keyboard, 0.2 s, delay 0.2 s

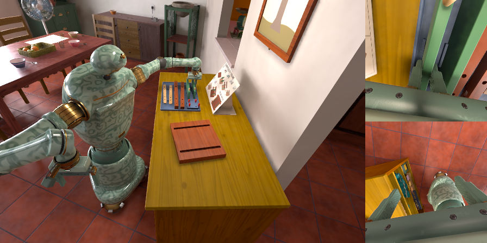R -334 620 372, 0 100 0, -100 0 -5, 110. L 146 788 1439, 0 100 0, -100 0 -2, 15. Base. Camera 851, 4 64 77, 100 -6 0

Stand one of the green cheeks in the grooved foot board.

L> r26 s4 x15
